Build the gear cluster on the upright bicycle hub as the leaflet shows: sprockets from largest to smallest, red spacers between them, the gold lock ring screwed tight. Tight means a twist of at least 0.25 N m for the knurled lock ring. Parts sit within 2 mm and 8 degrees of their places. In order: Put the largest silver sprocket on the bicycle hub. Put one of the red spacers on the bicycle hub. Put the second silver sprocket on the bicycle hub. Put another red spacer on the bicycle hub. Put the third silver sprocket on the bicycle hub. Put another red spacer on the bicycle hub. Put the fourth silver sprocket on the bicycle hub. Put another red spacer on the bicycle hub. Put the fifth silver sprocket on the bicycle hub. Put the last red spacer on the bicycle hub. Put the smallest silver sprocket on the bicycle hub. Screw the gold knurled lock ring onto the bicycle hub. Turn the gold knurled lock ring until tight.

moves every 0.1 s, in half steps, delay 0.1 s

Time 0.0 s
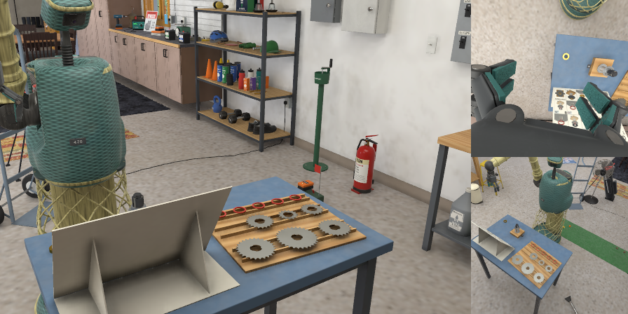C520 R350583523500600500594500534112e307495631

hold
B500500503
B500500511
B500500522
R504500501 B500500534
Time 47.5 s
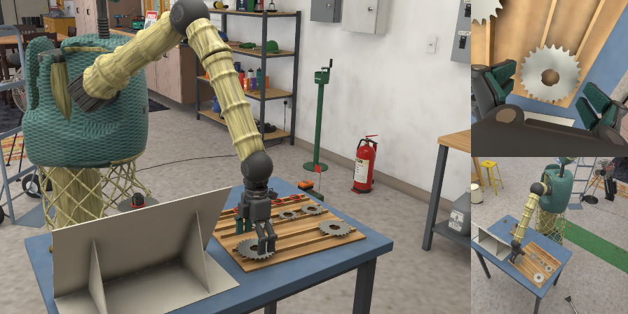C520 R516674531499600500547500412112e469523592

R498506500
hold
hold
hold
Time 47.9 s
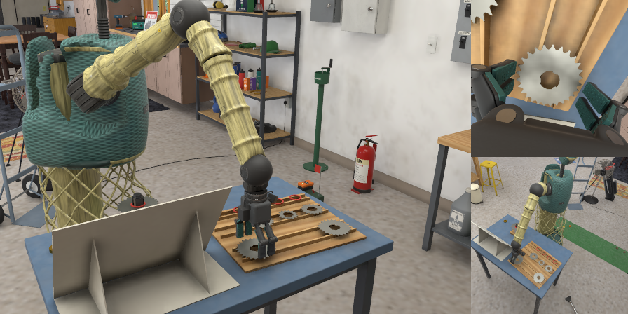C520 R516676530500600500547500412112e469524591

R503506504
R505512505
R503514504
R500512502
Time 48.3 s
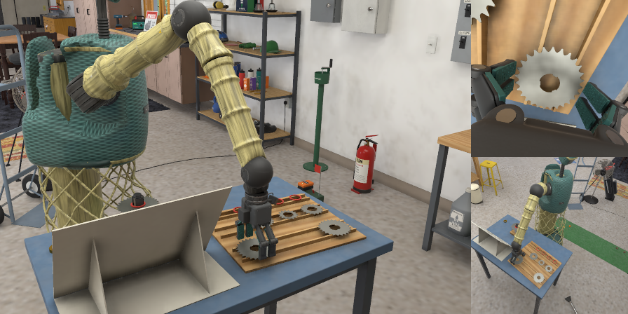C520 R516678531500600500547500412112e470526591

R500506502
R500502502
R500502502
hold
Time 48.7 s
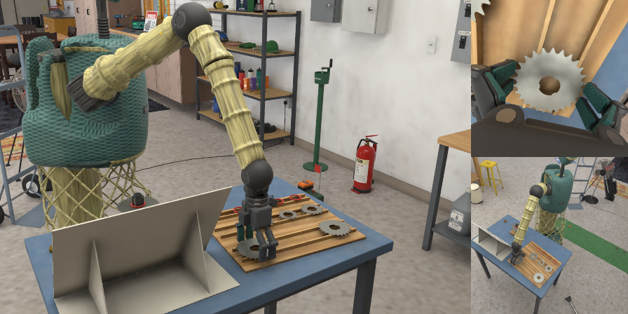C520 R517679531500600500547500412112e470527590

hold
R498498502500500500487
hold
R500498500
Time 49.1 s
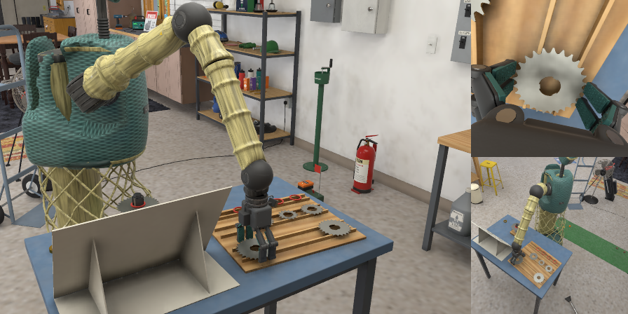C520 R516679531500600500547500412109e470527590

hold
hold
hold
R498476502
R496452503
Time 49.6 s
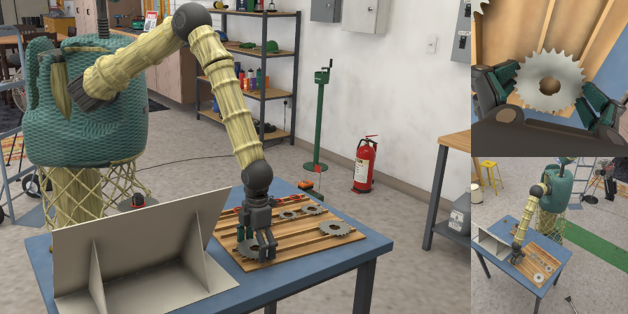C520 R517679531500600500547500412109e470527590

R491424506500502500500
R480406512
R465392521500504502500
R448392526500506502500e447412541
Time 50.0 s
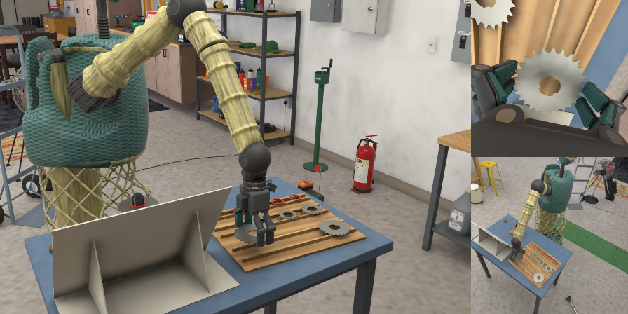C520 R514665532501600500546499411109e465516595

R431400533500508500500e436410540
R415414536500508502500
R404430540502508502500
R396444544502508502500
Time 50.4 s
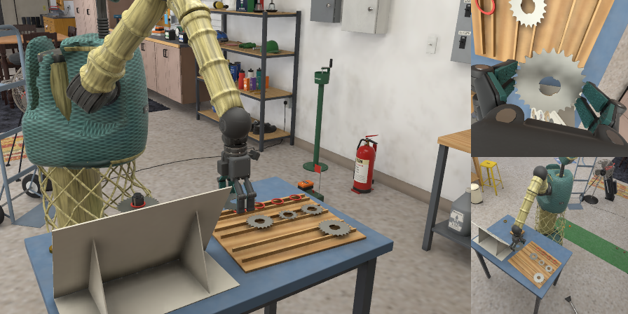C520 R500643539501600499541499409109e452496605

R388458541500508502500
R383470540500508502500
R381482540502508502500e433454521
R381492537500508502500e435460512
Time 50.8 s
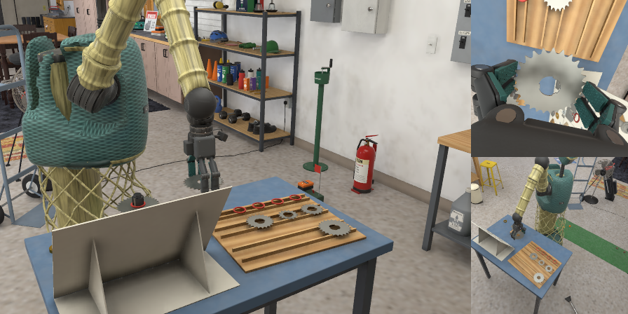C520 R476634548501600499536499407109e436482613

R378504533501508504500e440468503
R380516531501508504500e446478492
R383530526500506502500e451488477
R392538518500504502500
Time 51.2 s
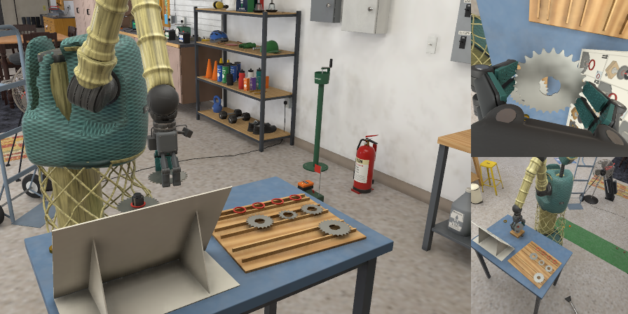C520 R449634555501600500530499405109e421474613

R415544512
R440546507
R466536504
R486524503
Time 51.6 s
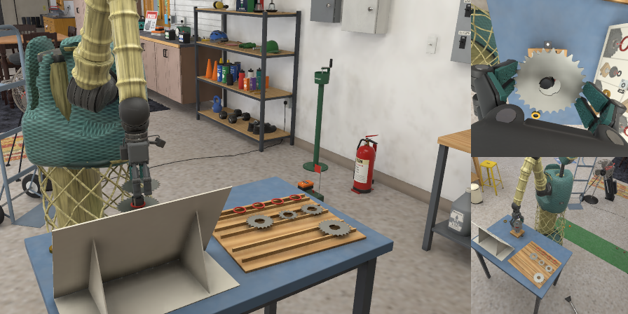C520 R430643558501600500529500404109e414475602

R496512501
R498504500
hold
R500500502
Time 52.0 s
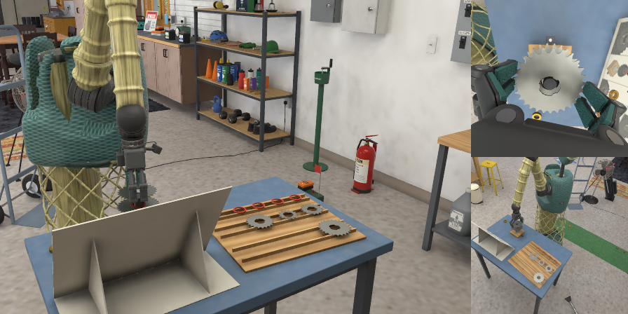C520 R428647558500600500529500404109e414477599

hold
hold
hold
R500502500
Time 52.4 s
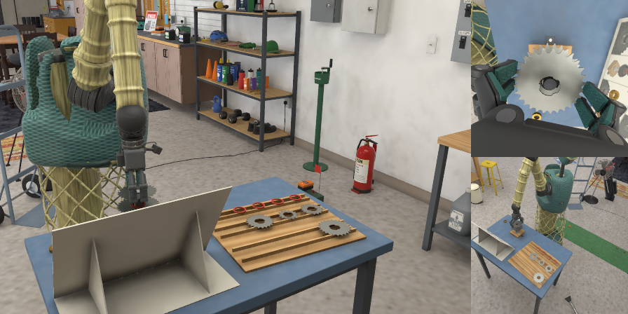C520 R429647558500600500529500404109e414477599

R500506500
R502510500
R502510500500502498500
R500508500
